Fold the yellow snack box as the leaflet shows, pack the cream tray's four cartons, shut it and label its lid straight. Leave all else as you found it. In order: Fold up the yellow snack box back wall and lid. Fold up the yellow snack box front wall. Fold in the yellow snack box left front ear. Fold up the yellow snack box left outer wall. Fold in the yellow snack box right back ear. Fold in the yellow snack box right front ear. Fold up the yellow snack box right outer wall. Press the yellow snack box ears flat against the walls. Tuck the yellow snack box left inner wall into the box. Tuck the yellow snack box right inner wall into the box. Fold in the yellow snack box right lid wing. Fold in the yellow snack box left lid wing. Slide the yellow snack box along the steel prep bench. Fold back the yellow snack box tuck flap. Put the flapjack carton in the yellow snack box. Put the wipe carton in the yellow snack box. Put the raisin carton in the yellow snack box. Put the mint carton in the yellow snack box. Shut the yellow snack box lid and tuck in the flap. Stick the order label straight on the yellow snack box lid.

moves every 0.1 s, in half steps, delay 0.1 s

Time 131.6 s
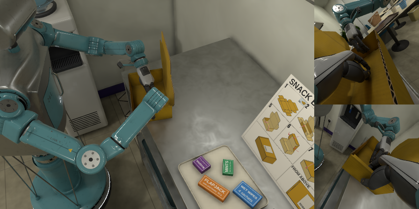C547 R477725447500600500488500599013t516540623i521567624m504568624e431696381 L473731481511597479457523587000t517447619i521434624m505459619e405710553

hold
Lt501488494i499512496
hold
hold
hold
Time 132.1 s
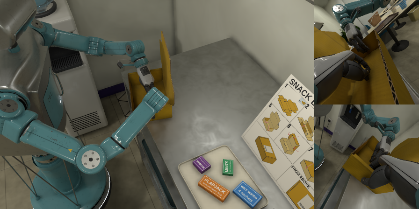C547 R477725447500600500488500599008t515542623i521565624m504566624e431696381 L473731481511597479457524587000t517443618i521436624m505461618e405710553

Rt502523489i500487496m500493498
Lt500496498i500507499m500496504
Rt502523489 Lt499504501i500501500m499493505
Rt502523489i500489496m501495498 Lt499511504i500496502m499491506
Lt498513504i500494502m499490506
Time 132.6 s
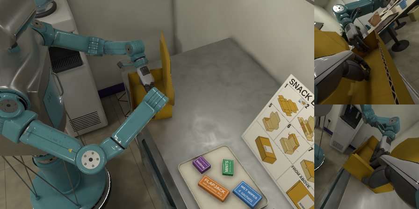C547 R477725447500600500488500599004t515543622i521562624m504563624e431696381 L473731481511597479457524587000t517445619i521436624m505461618e405710553

Rt502522490
Rt501511496i499495499m500498500 Lt499503501i500498500m499492505
Rt500499500i499500500m499500500 Lt500492497i500506498m500496503
Ri500501500m499501500 Lt502484491i500513495m500499501
Rt500499500i500502500m500502500 Lt501485492m500499502
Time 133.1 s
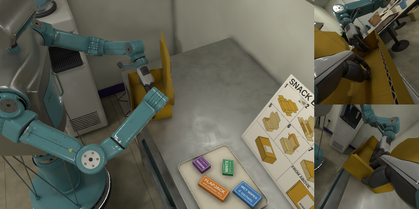C547 R477725447500600500488500599007t515541623i521563624m504564624e431696381 L473731481511597479457524587000t517446619i521435624m505460618e405710553

Rt500500499i500503500m500503500
Rt500499499i500504500m500504500 Lt501489495
Rt500484500i500511501m500510501 Li499512496
Rt500478500i500512501m500511501
Ri500509501m500507501
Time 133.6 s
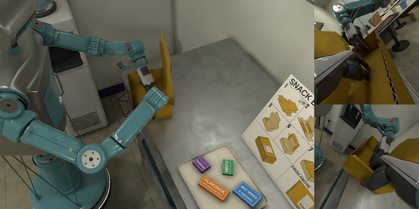C547 R477725448500600500488500599023t515532623i521571625m504571624e431696381 L473731481511597479457524587000t517443618i521436624m505460618e405710553

Rt500491501i500503501m500502501 Lt501493495i499509497m500497503
Ri500499501m500498501 Lt500501499i500504499m499495504
Rt500501501i500497500 Lt499508503i500499501m499493506
Rm500499500 Lt498514505i500494502m499491507
Lm499491506
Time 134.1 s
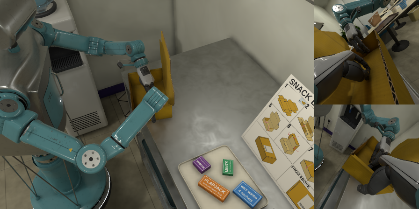C547 R477725448500600500488500599040t515519625i521575626m504574626e431696381 L473731481511597479457524587000t517446619i521435624m505460618e405710553

Li500495501
Lt499498499i500505498m500494504
Lt501488494i500514496m500497503
R502496500 Lt501484492i499516495m500499502
R502470502 Lt501487493
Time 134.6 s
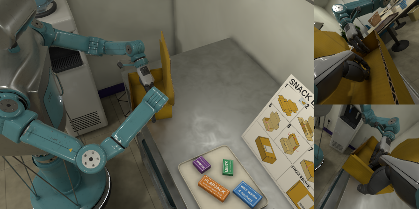C547 R477725447500600500488500599040t515519625i521574625m504574626e431696381 L473731481511597479457524587000t518444618i521434624m505460618e405710553

R502442502500498500500e514468500
R500428502e518460501 Lt501491495i499514496
R502432498
R504450483
R506472469
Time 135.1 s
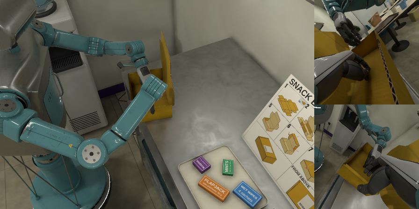C547 R477709447500600500487500599040t515519625i521574625m504574626e434689381 L473731480511597479457524587000t517442617i521435624m505460618e405710553

R506498471 Lt500498499i500508498m500496504
R506514483 Lt499505502i500503500m499493505
R503516492 Lt498512505i500497501m499491506
Lt498513505i500496501m499490506
Lm499491506
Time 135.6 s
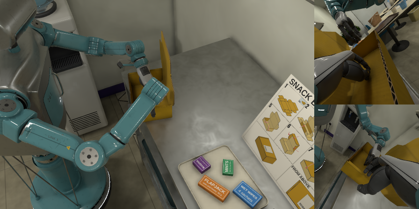C547 R478709442500600500487500599040t515519625i521574625m504574626e434688378 L473731481511597479457524587000t517447619i521434625m505460619e405710553

L502502500500500500500t499503501i500501500m499493505
Lt500493496i500509497m500497503
Lt501484491i500516495m500500501
R500500500
Lt501486493i499511496
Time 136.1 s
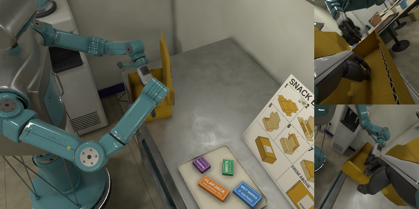C547 R478709442500600500487500599040t515519625i521574625m504574626e434689378 L474730481511597479457524587000t517445618i521437624m505458620e405710553

hold
L500506500t501493496i499508497m500499501
R504500501 L500510502t500500499i500503500m500496503
L500514502t499508502i500497501m499494504
L498518502t498513504i500494501m499492505
L498520502i500494501
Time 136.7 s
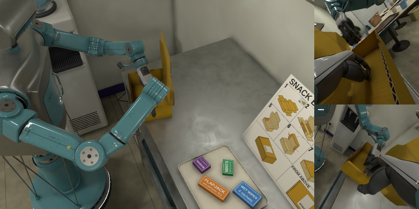C547 R478709442500600500487500599040t515519625i521574625m504574626e434688378 L474730480512597478457525587000t517447619i521435625m505459619e405711553

Li500496501
R502502502 Lt499502501i500503499m500494505
Lt500491497i500512497m500497504
Lt502484492i499517495m500500502
R502504500
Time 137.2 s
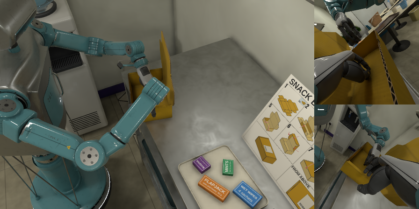C547 R478709442500600500487500599040t515519625i521574625m504574626e434688379 L474731480512597478457525587000t517446619i521437624m505459619e405711553

R500510500500498500500 Lt501487493
R498516498
R498518500
R500520500
R502524498
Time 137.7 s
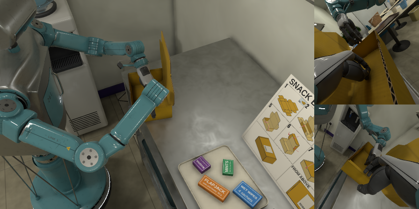C547 R478711442501600501486499599039t515519625i521573625m504573624e433689378 L474731480512597478457525587000t517444618i521437624m505459619e405711553

R502502500500500500500i500501500m500502501 L502502500500500500500t501492496i500509497m500498503
Ri500502501 Lt500499500i500503499m500496504
R502502502 Lt499507503i500498501m499494505
Rm500502501 Lt498512504i500494501m499492505
Li500494501m499492505
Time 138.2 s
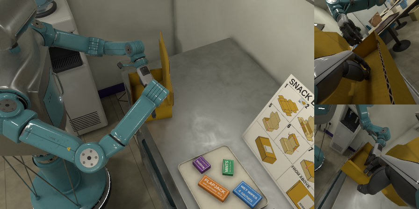C547 R478711443501600502486499599040t515519625i521575626m504573625e433690378 L474730480513597478457525587000t517446619i521435625m505459620e405711553

Ri500499500m500503502 Li500496501
R502508500 Lt499501500i500502499m500494503
R502514500 Lt500490496i500511497m500498502
R500522498 Lt501481490i499517494m500501499
R501528496m500504502 Lm500502500
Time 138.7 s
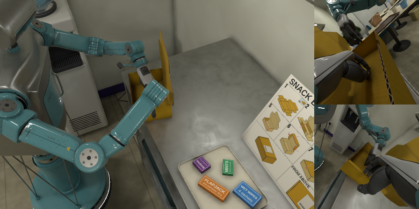C547 R478711443501600502486498599039t515519625i521574626m504573625e433690378 L474730480513597478457525587000t517447619i521436624m505457621e405711553

R501532496 Lt501487493
R501538494m500505503 Lt502488494
R501540494m499506504
Ri500501499
Rm499507505 Lt502488493
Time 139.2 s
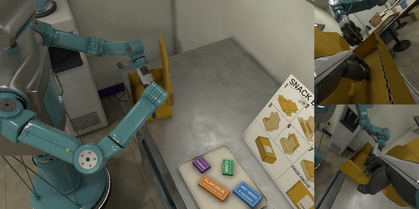C547 R478712443502600505486496599039t515519625i521574626m504572623e432691377 L474730480513597478457525587000t516444618i521437624m505457621e405711553

Lt501495497i500507499m500499501
Ri500501500m499508506 Lt500503500i500501500m500497502
Rm499509506 Lt499510503i501496501m500494503
Lt498512504i501495501m500494504
R503530494t500496500i500505501m500514506 L502504500505500503500
R501506496494500503500i500506501m500516507 L505500495517496506500i500498501
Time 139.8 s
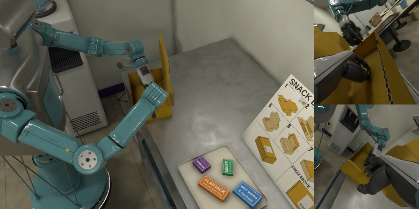C547 R478712443503600505486495599039t515519625i521575625m504572623e432691377 L474730480513597478457525587000t517451620i522432625m505457621e405711553

R502480498498502502500i500504501m500517506 L507496491530490510500t498505502
R503464495503512508500i500501500m499516504 L511496490536488511500t499494498i499507498m500498501
R507452489510522513500i500499500m500497498 L511498490536488509500t501483492i499515495m500503498
R508468483512528516500m500491497 L511500488536490509500t501479489i499516494m500505496
R511484480513530518500m500491497 L511500488536490511500t501484491i500511496m500505497
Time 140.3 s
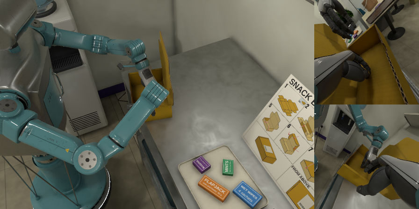C547 R479704441497600509497491599052t515515625i521579626m504586628e433689376 L475729479506600506449498586000t517446619i521438623m505455623e413704547

R511492478513530520500m500495498 L512502488536488511500t501486492
R509494479515530520500 L513506490534490509500t499513506i500496502m500493504
R509496479515530518500 L509512495520494515500t499512506i499498502
R509494479513530518500 L506520499505498522500
R511496478513532520500 L505526503497500525500i500498502
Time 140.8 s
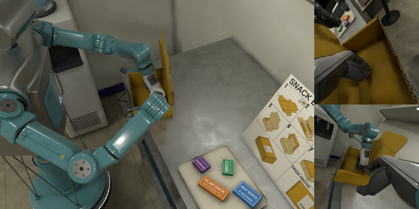C547 R480702436484596524526480595049t515515625i521579626m504579626e429691371 L478729477492595530445471578000t517453623i521441623m504453624e422693534

R509496481513532520500 L503530506497500523500i500497502
R509496481513530520500 L499528508500500514500i500497503
R509494481513530518500 L495526509
R509494479513530518500e478504471 Lt499500500i501495503
R509496479515530518500 Li501496503
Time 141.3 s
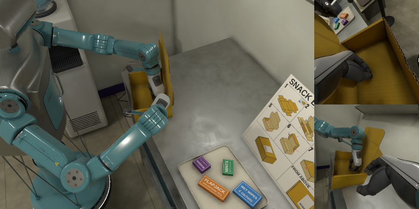C547 R482700431477588541555478580049t515515625i521579626m504579626e425694365 L478730477482594528449467579000t516458625i520447622m504452624e424691529

R509496479515530520500
R507496481513530520500
R507494481513532520500 Li500496503
R509496481513532518500 Li500497503
R509496479513530518500
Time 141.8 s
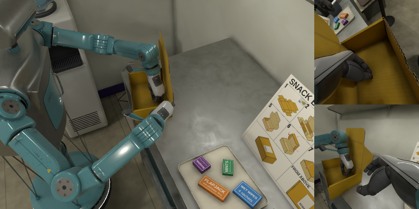C547 R484698426476577558579481558049t515515625i521579626m504579626e419695358 L478730477482594528448467579000t516459625i521449622m505452624e424691529

R507496481513530518500 Li501498503
R507494481513530520500 Li501498503
R507496481515530520500 Li501498503
R511496480515530518500 Lt501483495i500499500m500501500
R520496485513530518500 Lt502476491i500503497m500503498
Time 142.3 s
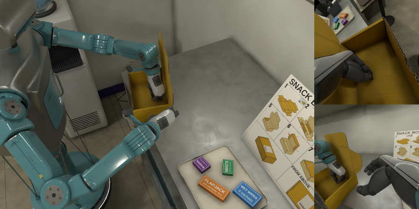C547 R486696421481565573594491532049t515515625i521579626m504579626e412696352 L478730477482594528448467579000t514463626i521455624m505452624e424691529

R544498498510526517500 Lt503474490i499504496m500504498
R569500515508522515500 Lt505469486i499509495m500505497
R589502528505512507500 Lt505468484i499512494m500506497
R596504539
R588506552 Lm501506497
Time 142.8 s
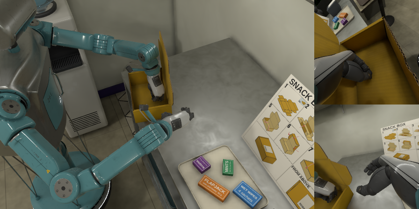C547 R502695424488557581599500515048t515515625i521579626m504579626e418696358 L478730477482594528449466579000t512458625i520453622m503453623e424691529

R567504563
R532504570
R497502567
R465502541
R447502513e470516460
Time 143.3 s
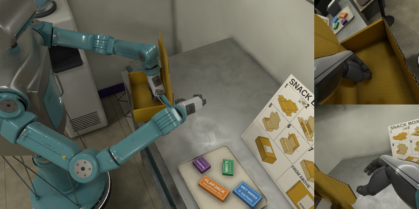C547 R510695440488558581599500515048t515515625i521579626m504579626e429694373 L478730477481594528449466579000t512458625i519453622m504453623e424691529

R438504503
R439504511
R445506528
R453504543t501497500
R469504555500500502500t502496500
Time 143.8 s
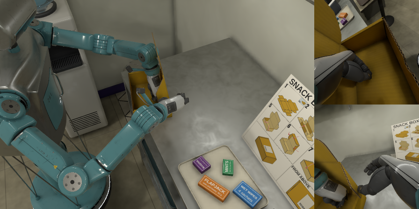C547 R495696443489558581599500514046t513518624i521579626m504579626e421698364 L478730477481594528449466579000t512458625i519453622m504453623e424691529

R485504565t503496500
R496502569t503496500
R501500563t504497500
R504502540
hold
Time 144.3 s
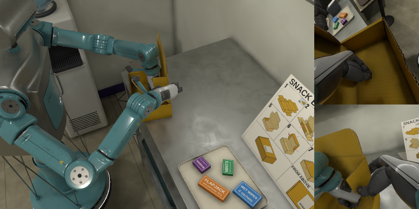C547 R492696458488558581599500514050t515513624i521579626m504579626e424700370 L478730477481594528449466579000t512458625i519453622m504453623e424691529

hold
Rt501501501
Rt501502501
Rt500501500i500496499m500496499
R504502501t499500500i500494500m500494500
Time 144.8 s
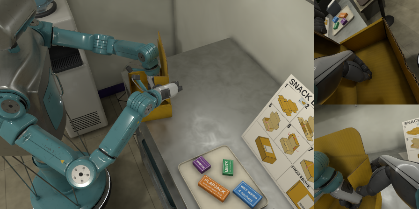C547 R492696459488558581599500514050t516513625i521579626m504579626e425700371 L478730477481594528449466579000t512458625i519453622m504453623e424691529

R508502503
R508502503i500495500m500495500
R508502503i500494500m500494500
R508502503i500494500m500494500
R510504503i500495500m500495500
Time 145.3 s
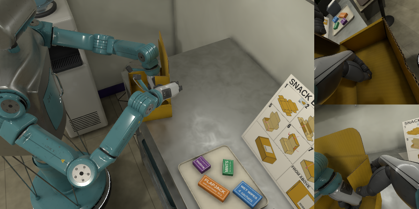C547 R493696459488558581599500514043t515512625i521570626m504570625e425700372 L478730477481594528449466579000t512458625i519453622m504453623e424691529

R508504503i500494500m500494500
R508502503i500494500m500494500
Ri500494500m500494500
Ri500494500m500494500
Rt500504499i500498499m500499499
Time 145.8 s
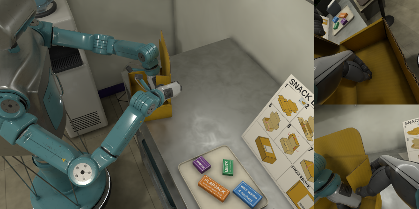C547 R494696459488558581599500514037t515510625i521562626m504562626e426700373 L478730477481594528449466579000t512458625i519453622m504453623e424691529

Rt501517498i500492497m500496498
Rt502528495i499486494m500494496
Rt503532493i499481493m501490496
Rt502523494i499483493m501491496
Rt502517495i499482493m501488497
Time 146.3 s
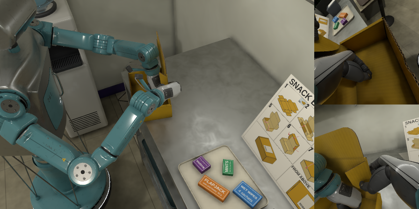C547 R494696459488558581599500514005t516533621i521552623m504554622e426700373 L478730477481594528449466579000t512458625i519453622m504453623e424691529

Rt501513496i499483493m500490497
Rt501514495i499483493m500490497
Rt502518494i500482492m500489496
Rt502520493i500481492m501489496
Rt502521493m501489496
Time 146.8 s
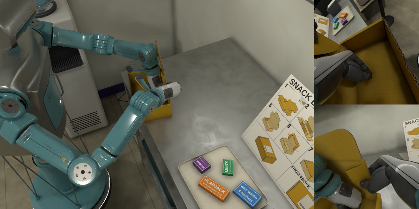C547 R494696459488558581599500514002t515532622i520548623m504549623e426700373 L478730477481594528449466579000t512458625i519453622m504453623e424691529

hold
hold
R498502500t501513496i499491496m498495497
R496502501t500502500i500499500m500500499
R494502501t500499500i500501500m500501500
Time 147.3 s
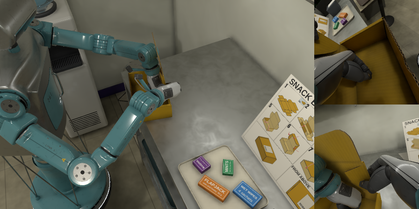C547 R494696459488558581599500514002t515530623i519547624m507548624e426700372 L478730477481594528449466579000t512458625i519453622m504453623e424691529

R494502497i501502500m501501500
R495502480t500498499i500504500m501501499
R497502462t501499499i500502499m500501498
R497504436t501494500i500513498m501513500
R495504418t501488501i501522496m497522500
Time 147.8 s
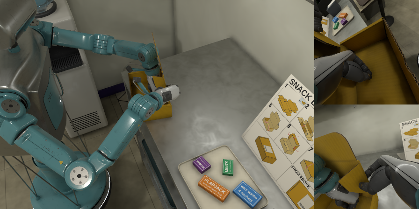C547 R493696454489557581599500514013t515526623i520554627m509556626e424700369 L478730477481594528449466579000t512458625i519453622m504453623e424691529

R492502410t500490501i501522495m496514499
R492502416t500496501i500513500m497508499
R497502448t499502501i500502503m498500500
R501502482t500505500i500497503
hold
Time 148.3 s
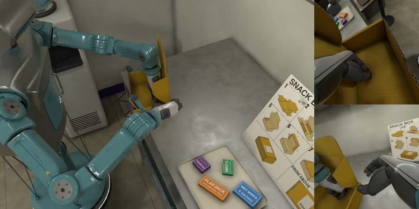C547 R491696435488558581599500514040t515518625i521574625m505572625e416698357 L478730477481594528449466579000t512458625i519453622m504453623e424691529

R502502502t500503500m499500500
hold
R490500499494494497500t500504500i500496500m499495500 L493498511496494503500t506474488i501509496m501502499
R471498498485484492500t500505500m500495500 L482456515486484504500t504494496i501494501m500489502
R453496498476478487500i500496500m500495500 L474414514478478501500t503516501i501476503m500472504
R445494498474476485500t500504500i500496500m500495500 L469392512476474501500t502526501i501475503m500472502e498474559
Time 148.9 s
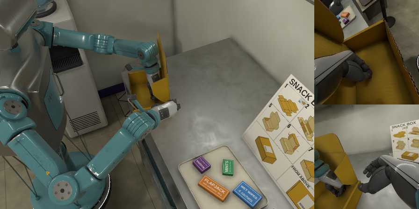C547 R488696435486562577598499519030t516524624i521569625m504569625e415697356 L476727478478595524445468577000t514456624i522451623m504450624e423692532

R445496498474474487500t500504500i500496500m500495500 L470404518476472503500i500481501m500480500e496474561
R447496499474474487500t500504500i500496500m500495500 L474424530474472504500t500517500i500488500m500491499e486492560
R448496501474474487500t499504500i500496500m500495500 L474446544472472504500m500497499
R450496501474474487500t499504500i500496500m500495500 L475462556474472504500
R454498506474474487500t500504500i500496500m500495500 L479476564474472504500i500498500
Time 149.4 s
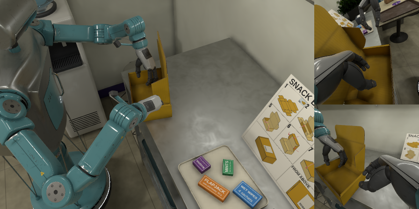C547 R474696434480580556591493542018t516530624i521564625m504561625e414692352 L468705484475597496427484567045t515483625i521424626m504422626e420689548

R461500513474474487500t500504500i500495500m500494500 L481482565474472504500
R469500521476474487500t500505500i500495500m500494500 L479486568475472506500
R476502528476474487500t500505500i500495500m500494500 L479486568475472506500
R485504534474474487500t500505500i500495500 L481488567474472504500
R492504542474474487500t500505500i500495500 L485490567476472503500
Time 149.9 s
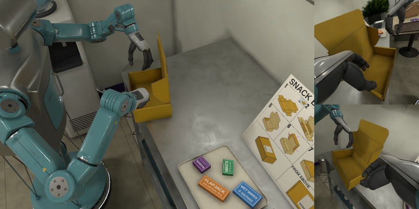C547 R464696437480593532578495563004t515536624i521557625m504553626e418689354 L463699500477592467412495548048t515485625i521422626m504422625e408697564

R499506549474476487500t500505500i500495500 L491492566476470503500
R506508556474476487500t500501500i500499500m500499500 L497492563474470504500
R510508559474474485500t501508497i499494498m500497498 L503496564474472504500
R513508561476474485500t502518493i499488495m501494497 L509498563474472504500
R513508561476476485500t503527487i498481491m501491495 L515502561474472504500
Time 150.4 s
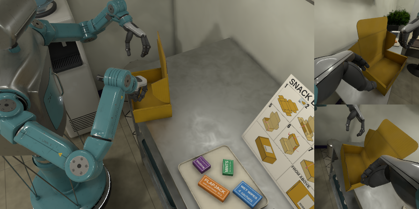C547 R464698449488599504561504579000t515541624i521552626m504550625e431685369 L461696516487581442403501523048t515485625i521422626m504422625e392703576

R511510561474476487500t502520491i499486494m501494497 L520502560474472504500
R511514561474476487500t501511496i499492497m500497499 L524504559476472501500
R513520563476474485500t500502499i499498499m499501500 L528504559476470501500
R517534562478476485500t500499500i499500500 L545504550478474503500
R523554561480480489500m499501500 L572504536482478502500
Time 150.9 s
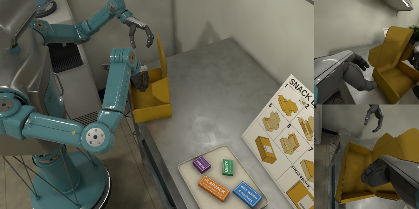C547 R468701464502598480543517589000t515544623i522552626m505549625e439679389 L467696531503565424400501497048t515485625i521422626m504422625e382707579

R528572553485486492500t500500499e504510554 L595504517488486502500
R528584539493492495500e499522536 L605502499
R526586525 L603498484
R522584515 L593498469
R516572510t500502500i500498499m501500500 L566498450
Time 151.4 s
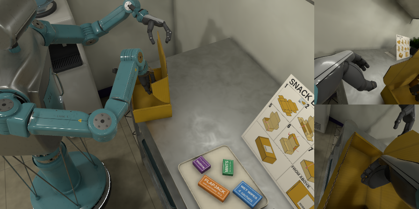C547 R475719476511595470534525591000t515542623i522552626m504549625e440683402 L490696535510557418401499487048t515485625i521422626m504422625e397703571

R509560505500500498500 L533500435
R506542501499500506500 L510500442
R506530497497500519500 L502500469
R505526493494500529500 L503502492
R505524491492500531500
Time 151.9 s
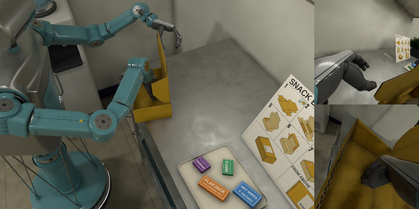C547 R478730478506595470532527591000t513539624i521546623m505550625e439687407 L499696523511558419401499486048t515485625i521422626m504422625e405702563

R503522490495500525500t502505498i501506502 L487500496
R501522490498500514500t502504498 L464502491
L447502483
R497520490496502503500t501504499 L444504475
R497520490 L451504464
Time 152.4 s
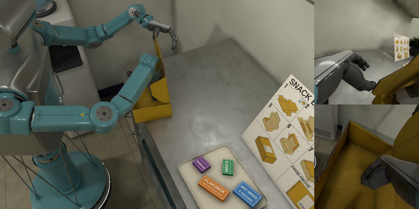C547 R478730478491594468527533590000t513538624i521546622m505547623e439685413 L493696522511558419401500486048t514484625i521422626m504422625e401705566

Ri501506503 L461504453
L476504443t502503500
L493504434
Ri501507503 L507502432t503504500
L517500433t503503500
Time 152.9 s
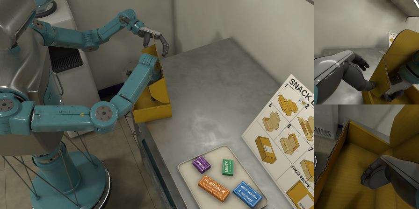C547 R478730478491594467527534590000t513538624i521546622m505547623e439685413 L484697510511558419401499486047t513484624i521422626m504422625e397710565

Rt501504499 L517500449
L511500474t503501500
Lt503500500
L502502498t503499500
Ri502507503
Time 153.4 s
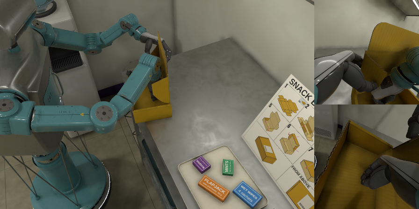C547 R478730478491594467527534590000t513538624i521546622m505547623e439685413 L486696500511558419401499486050t515487624i521422626m504422625e401710560

L504502497t501500500i500503500m500502500
Ri502508503 L506502499t499500500i500506500m500505500
R499520492 L508502499
Rt501503499 L508502499i500506499m500505500
Rt501503498 L508502501i500506500m500505500
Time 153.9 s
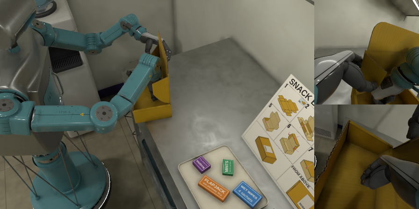C547 R478730478491594467527534590000t513538624i521546622m505547623e439685413 L487697500511558419401499486046t515487624i521427626m504426625e402710559

L508502501i500505500m500505500
L510500501i500504500m500505500
Rt500503499 Li500505500m500505500
L508502499i500505500m500505500
Li500505500m500505500
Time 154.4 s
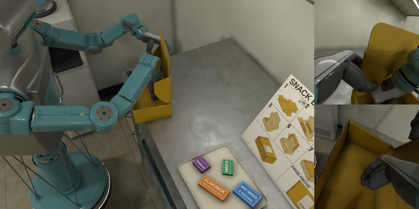C547 R478730478491594467527534590000t513537623i521545622m505547623e439685413 L488696500511558419401499486040t515488624i521434625m504433625e402710559

Li500505500m500505500
Li500505500m500505500
Li500505500m500505500
Li500500499m500505500
L504502499m500505500
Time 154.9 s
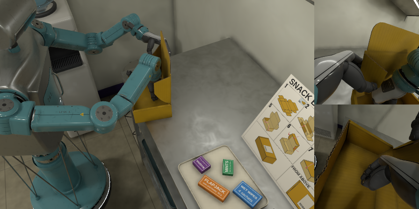C547 R478730478491594467527534590000t513537623i521545622m505547623e439685413 L489696500511558419401499486034t515489624i521440626m504440625e403710559

Lt501486499i499507498m500502499
L502502500t502474496i499515495m500505497
Lt503465492i499520492m500508495
Lt502474493i499517492m500509495
Lt501481494i498519492m501509497
